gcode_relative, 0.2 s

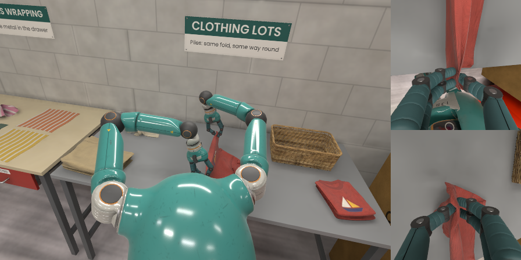R 605 -284 137, -7 -32 -94, -44 -84 32, 0, tips 0 -8 146, 12 8 147, -12 8 147. L 281 -123 140, -14 -30 -94, -41 -85 33, 1, tips 0 11 146, 12 -8 146, -12 -6 147. Base. Camera -431 109 828, 83 -21 -52, -22 -97 4

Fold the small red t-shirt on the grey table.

T1 G91 G1 X-7.5 Y-16.1 Z10.0 A-3.0 B0.6 C0.1 S0.0
T2 G91 G1 X-8.0 Y-15.9 Z9.9 A-2.5 B1.3 C0.0 S0.0
